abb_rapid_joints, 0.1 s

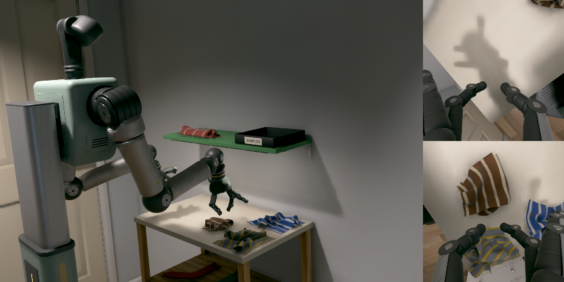R joints 15 -3 -9 90 -13 -97 34, 576 -137 92, 16 0 -99, 97 -20 15, 25, tips 0 -23 144, 23 99 132, 0 19 146, -23 99 132. L joints -1 4 -10 111 0 -89 51, 520 189 103, 34 0 -94, -71 -65 -26, 25, tips 0 22 145, 23 -103 129, 0 -20 147, -23 -103 129. Torso joints 847. Base. Camera -614 -1416 701, 66 73 -18, 74 -67 -6
T_ROB_R: MoveAbsJ [15.4,-2.8,-9.1,90.2,-13.4,-97.0,34.3], vmax, fine, tool0;
T_ROB_R: g_MoveTo 25.2;
T_ROB_R: Set_thumb [0.0,-23.5,144.2];
T_ROB_R: Set_index [23.0,99.2,132.1];
T_ROB_R: Set_middle [0.0,19.5,145.5];
T_ROB_R: Set_ring [-23.0,99.4,132.1];
T_ROB_L: MoveAbsJ [-1.1,4.1,-9.9,111.0,-0.1,-89.4,51.5], vmax, fine, tool0;
T_ROB_L: g_MoveTo 24.6;
T_ROB_L: Set_thumb [0.0,22.1,144.8];
T_ROB_L: Set_index [23.0,-102.7,129.1];
T_ROB_L: Set_middle [0.0,-20.3,146.6];
T_ROB_L: Set_ring [-23.0,-102.6,129.2];
Set_torso [846.9];
Set_base [0.0,0.0,0.0];

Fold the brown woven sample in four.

T_ROB_R: MoveAbsJ [17.9,-4.0,-10.4,85.6,-14.1,-97.1,33.1], vmax, fine, tool0;
T_ROB_R: g_MoveTo 15.4;
T_ROB_R: Set_thumb [0.0,-17.5,143.2];
T_ROB_R: Set_index [23.0,101.2,130.2];
T_ROB_R: Set_middle [0.0,10.4,143.5];
T_ROB_R: Set_ring [-23.0,101.4,130.1];
T_ROB_L: MoveAbsJ [-1.1,4.0,-9.9,111.0,-0.1,-89.4,51.4], vmax, fine, tool0;
T_ROB_L: g_MoveTo 24.5;
T_ROB_L: Set_thumb [0.0,22.7,145.5];
T_ROB_L: Set_index [23.0,-102.8,129.2];
T_ROB_L: Set_middle [0.0,-19.9,146.5];
T_ROB_L: Set_ring [-23.0,-103.1,128.7];
